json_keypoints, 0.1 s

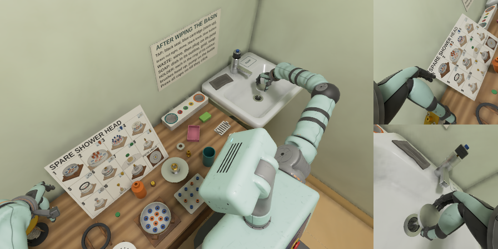R 471 -699 81, -1 1 -100, 94 -34 -1, 48, tips 13 6 104, 20 68 105, 5 67 105. L 519 380 314, 0 0 -100, -94 34 0, 81, tips 13 10 103, 18 -89 104, 3 -90 105. Base. Camera 74 220 968, 45 -39 -80, -69 -72 -4
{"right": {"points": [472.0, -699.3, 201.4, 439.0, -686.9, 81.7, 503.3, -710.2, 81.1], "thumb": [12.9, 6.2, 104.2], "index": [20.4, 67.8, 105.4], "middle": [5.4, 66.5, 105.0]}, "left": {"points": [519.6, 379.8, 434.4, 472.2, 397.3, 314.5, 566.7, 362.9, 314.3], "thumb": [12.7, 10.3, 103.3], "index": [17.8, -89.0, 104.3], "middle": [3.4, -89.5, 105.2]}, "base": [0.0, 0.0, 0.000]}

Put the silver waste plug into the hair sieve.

{"right": {"points": [472.0, -703.1, 189.3, 446.6, -693.6, 69.4, 497.1, -712.4, 69.3], "thumb": [14.1, 26.6, 101.5], "index": [19.2, 56.3, 104.0], "middle": [5.3, 57.9, 103.0]}, "left": {"points": [519.7, 380.1, 434.2, 472.2, 397.6, 314.3, 566.7, 363.2, 314.1]}}
